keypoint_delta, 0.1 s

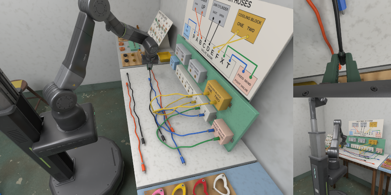R 20 585 958, -2 92 39, -100 0 -6, 12. Base. Camera 1439, 0 68 74, 100 0 0

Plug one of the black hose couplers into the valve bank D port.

R527478490502502490525502497 B500500500
